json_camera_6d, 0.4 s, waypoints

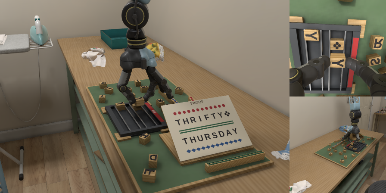R -19 1 977, 3 90 43, 93 -18 31, 26, tips 0 -26 176, 30 103 173, 0 23 178, -30 103 173. Camera 484, 1 -91 -41
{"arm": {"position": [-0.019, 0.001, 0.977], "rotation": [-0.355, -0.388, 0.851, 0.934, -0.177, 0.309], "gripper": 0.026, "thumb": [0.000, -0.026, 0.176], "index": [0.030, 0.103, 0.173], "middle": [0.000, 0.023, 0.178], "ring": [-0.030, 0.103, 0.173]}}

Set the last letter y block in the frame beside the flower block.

{"arm": {"position": [-0.021, 0.017, 0.987], "rotation": [-0.351, -0.387, 0.853, 0.936, -0.167, 0.310], "gripper": 0.011, "thumb": [0.000, -0.022, 0.175], "index": [0.030, 0.103, 0.172], "middle": [0.000, 0.018, 0.176], "ring": [-0.030, 0.103, 0.173]}}
